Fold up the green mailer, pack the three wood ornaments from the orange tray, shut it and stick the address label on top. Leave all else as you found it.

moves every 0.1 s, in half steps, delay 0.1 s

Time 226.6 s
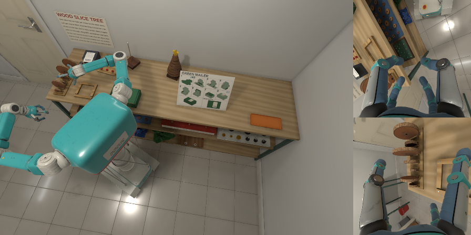C563 R312797482435568535524561424126t500427624i596500609m500573623r405500610e413763495 L277807404526591532516529406050t500532623i532500623m500469623r468500623e273762315

L503496499
hold
hold
hold
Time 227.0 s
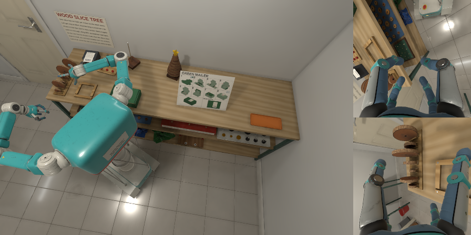C563 R313797482435568535523561424126t500427624i596500609m500573623r405500610e413763495 L278806405526591532515529405050t500532623i532500623m500469623r468500623e273762315

hold
R526510527515504501500t500505500m500495500 B500500500
R550522556531508505500t500512500m500488500
R561530569536508505500
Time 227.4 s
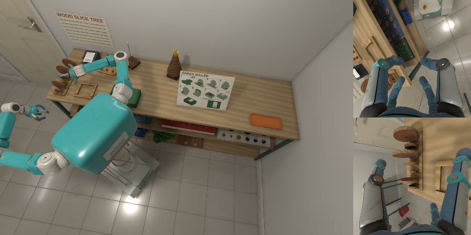C563 R318798488437565542520567428125t500431624i596500609m500569624r405500610e419764496 L278806406527591532514529405050t500532623i532500623m500469623r468500623e272762317

R552530564537508504500t500509499m500490499 L498498495
R554524560537508506500t500506499m500490499 L501496494
R560526566537510506500t500506500m500489500 L504496500
R561530569536510505500t500506500m500488500
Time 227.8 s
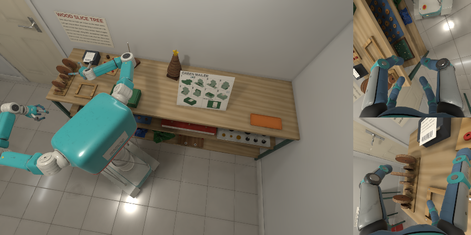C563 R330805504436545563513586451097t500444623i596500609m500553623r405500610e430767496 L278806404526591532515529406050t500532623i532500623m500469623r468500623e272762315

R551530566534508504500t500506500m500488500
R533530561530508503500t500507500m500488500
R513532552526506502500t500508500m500488500
R491536547520504504500t500508500m500488500
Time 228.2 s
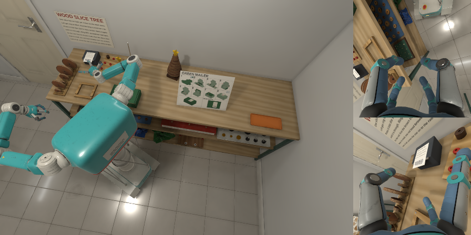C563 R337812516439530574509595469077t500451623i596500609m500541623r405500610e436772495 L278806404526591532515529406050t500532623i532500623m500469623r468500623e273762315

R477540544519504503500t500508500m500488500
R471540541515504501500t500510500m500488500
R472536540512504502500t500512500m500495500
R473530538508502502500t500512500m500495500
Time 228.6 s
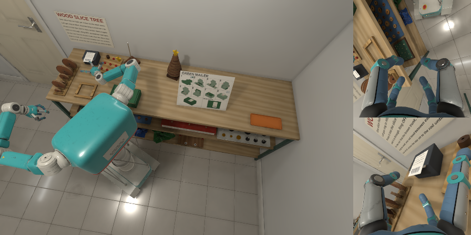C563 R332821526441519578506598481052t500462623i596500609m500527623r405500610e429781492 L278806404526591532515529406050t500532623i532500623m500469623r468500623e273762315

R476524533t500513500m500496500
R485512519t500503499m500492498r499500499
Rt500511495i498500502m500480491r501500501
Rt500504499i499500500m500495499r499500499
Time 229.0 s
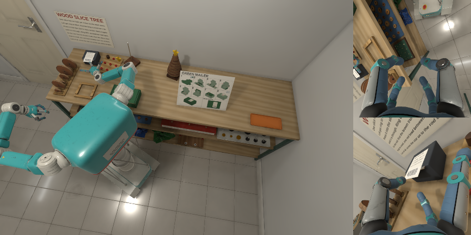C563 R327825531441517579506598484034t500474623i596500609m500521622r405500610e425784491 L278806404526591532515529406050t500532623i532500623m500469623r468500623e273762315

Rt500511497i498500502m500490496r501500500
Rt500497502i501500499m500510504r498500498
Rt500497502i503500497r497500497
R494500511t500497503i503500497m500508504r498500498
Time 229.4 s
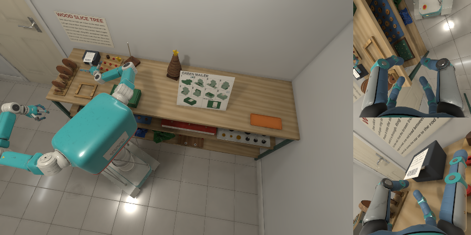C563 R328825531441517579506598483023t500480621i594500611m500516621r407500612e425784491 L278806404526591532515529406050t500532623i532500623m500469623r468500623e273762315

R480506530500498500500i503500497r498500498
R472506540t500501500
R473504538r498500498
R475498534
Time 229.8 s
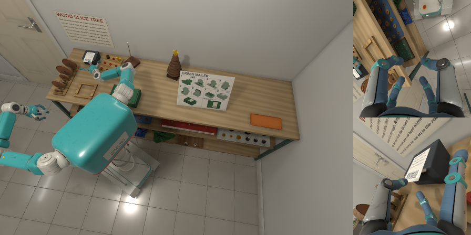C563 R323827538440517579506598484029t500479623i594500611m500521623r408500612e419785490 L278806404526591532515529406050t500532623i532500623m500469623r468500623e273762315

R477496531r498500498
R483496523
R493496510
R501496503
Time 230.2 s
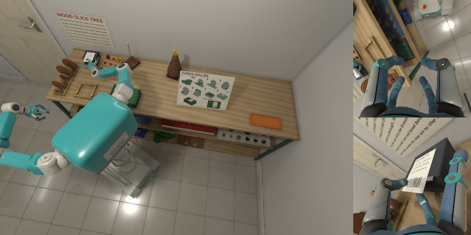C563 R318827544440517579506598484029t500479623i594500611m500521623r410500614e414786489 L278806404526591532515529406050t500532623i532500623m500469623r468500623e273762315

hold
hold
R501496498t500504500i502500498m500494499r494500495
R501494498
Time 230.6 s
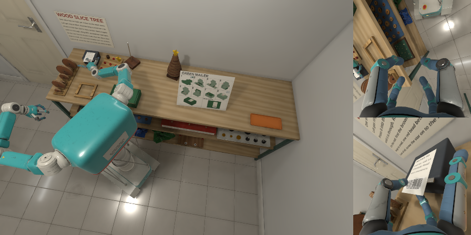C563 R318827544440517579506598484027t500480623i594500611m500520623r409500613e414786489 L278806404526591532515529406050t500532623i532500623m500469623r468500623e273762315

Rt500504500m500495500
Rt500504500m500496500
Rt500504500i503500497m500496500
Rt500504500m500495500
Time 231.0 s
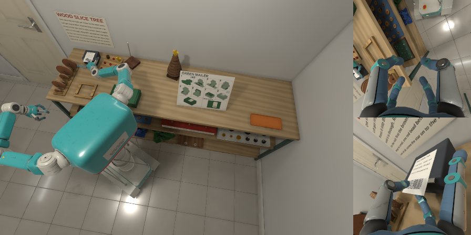C563 R318827544440517579506598484016t500485623i593500611m500514623r404500609e414786489 L278806404526591532515529406050t500532623i532500623m500469623r468500623e273762315

Rt500504500m500495500
Rt500504500m500495500
Rt500504500m500495500
Rt500505500m500495500
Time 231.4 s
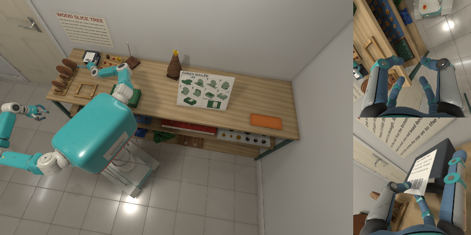C563 R318827544440517579506598484004t500491623i593500611m500508624r404500609e414786489 L278806404526591532515529406050t500532623i532500623m500469623r468500623e273762315

Rt500505500m500494500
Rt500505500
Rt500502499m500496498
Rt500506496i502500498m500490494r501500501
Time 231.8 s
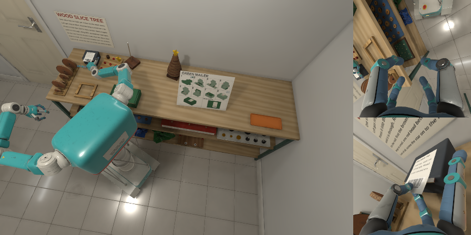C563 R318827544440517579506598484000t500494624i593500611m500506624r404500609e414786489 L278806404526591532515529406050t500532623i532500623m500469623r468500623e273762315

Rt500510493i499500501m500484489r504500503
Rt500511493i496500503m500483488r507500506
R505486496i495500504m500483489r505500504
R507468490i495500503r505500504
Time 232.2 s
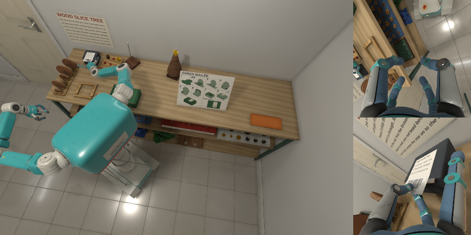C563 R318825544440517578506598483000t500495622i589500615m500504623r410500614e415785490 L278806404526591532515529405050t500532623i532500623m500469623r468500623e273762315

R515450481i495500503r506500504 L503496499
R521442473i496500503e531464519
R524442463502498501500i494500503e536462517
R524442451500496500500i495500503
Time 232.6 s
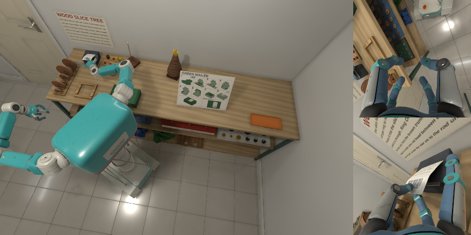C563 R322815538440516578506599484000t500495622i584500618m500504623r418500619e422778493 L278806405526591532515529406050t500532623i532500623m500469623r468500623e273762315

R517452439500492500500i498500501
R502466424500486500500i497500501r497500498
R488480412498480499500
R478486405498476499500
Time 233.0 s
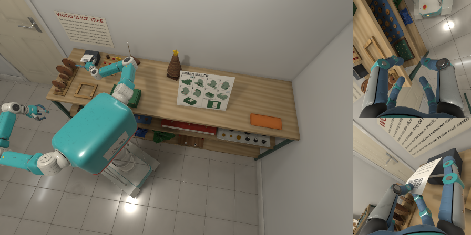C563 R322807519431518570508598484000t500495622i578500621m500504623r419500620e427774495 L278806404526591532515529406050t500532623i532500623m500469623r468500623e273762315

R476490399500474500500i497500501
R474492396500474500500
R474490396498474499500
R473490397498472499500e480502499
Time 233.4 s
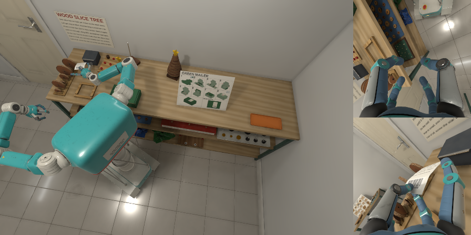C563 R316806497419518555512598485000t500495622i576500621m500504623r419500620e425775494 L278806404526591532515529406050t500532623i532500623m500469623r468500623e273762315

R473490397498472499500e476502499
R475492398499474497500e472506497
R476490397498474499500e469508495
R474490396500472500500
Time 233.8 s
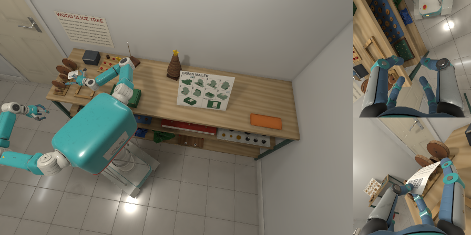C563 R311804476410520540515598486000t500495622i576500621m500504623r419500620e419776494 L278806404526591532515529406050t500532623i532500623m500469623r468500623e273762315

R480492419500478500500
R491494461
hold
hold
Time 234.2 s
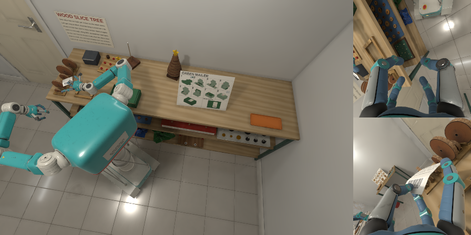C563 R308803466407520531516598488000t500495622i576500621m500504623r418500620e415778493 L278806405526591532515529406050t500532623i532500623m500469623r468500623e273762315

hold
R502498501
hold
R502498501
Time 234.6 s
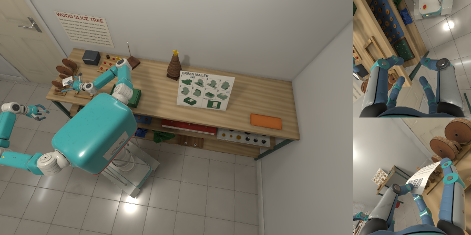C563 R308803466407519531516598488000t500495622i576500621m500504623r418500620e415778493 L278806404526591532515529406050t500532623i532500623m500469623r468500623e273762315

R502498501
hold
hold
hold
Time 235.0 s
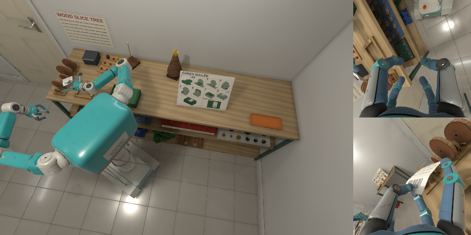C563 R308804466407519531516598488000t500495622i576500621m500504623r418500619e415778493 L278806404526591532515529406050t500532623i532500623m500469623r468500623e273762315

B500500498
B499500492
B498500484
B498500476
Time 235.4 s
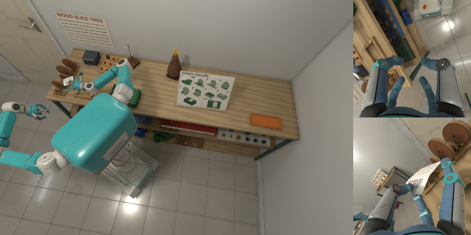C563 R312804468408519534516598487000t500495622i576500621m500504623r418500619e419778492 L280806408527591531512529405050t500532623i532500623m500469623r468500623e272762318

R503496499 L503496499 B497499468
R502498501 B496498460
L502498501 B496497452
B496495445
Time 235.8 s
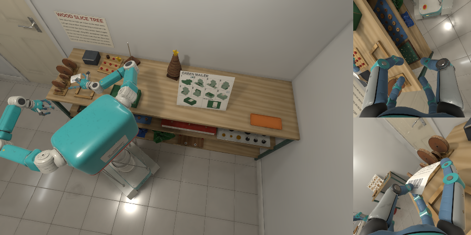C563 R328803476413519545514598485000t500495622i576500621m500504623r418500619e435778486 L288806420531591528500529404050t500532623i532500623m500469623r468500623e269762331

R502498501 B495494438
B494492432
L502498501 B494490426
R500498500 B494488419
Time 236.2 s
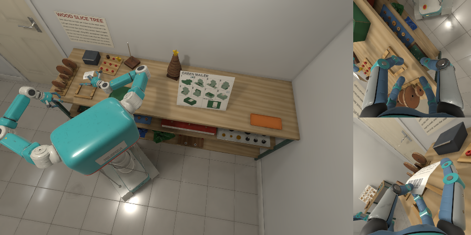C563 R352803484423519561511598483000t500495622i576500621m500504623r418500619e458777475 L302806436535591521482529406050t500532623i532500623m500469623r468500623e267762351

B494485413
R502498501 L502498501 B494483411
B493480410
R502498501 B493477411
